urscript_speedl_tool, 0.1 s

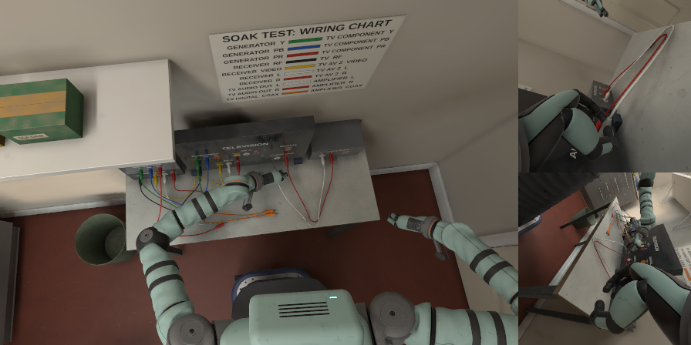R 449 1094 166, 8 91 40, -98 0 18, 8, tips 15 25 90, 15 55 92, 5 37 62. L 65 1146 321, 20 89 41, -94 29 -17, 2, tips 15 -29 90, 15 -48 91, 5 -37 53. Base. Camera 1218, 0 96 28, 100 0 0

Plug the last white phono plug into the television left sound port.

speedl(in_tool([0.000, 0.000, 0.000, 0.00, 0.00, 0.00]), a=5) # right
rq_move(230) # right
set_thumb([0.000, 0.000, 0.000]) # right
set_index([0.000, 0.000, 0.000]) # right
set_middle([0.000, 0.000, 0.000]) # right
speedl(in_tool([-0.030, -0.030, 0.044, 0.30, 0.04, 0.13]), a=5) # left
rq_move(255) # left
set_thumb([0.008, -0.010, 0.000]) # left
set_index([0.000, 0.000, 0.000]) # left
set_middle([0.000, 0.000, 0.000]) # left
set_base([0.000, 0.000, 0.00])
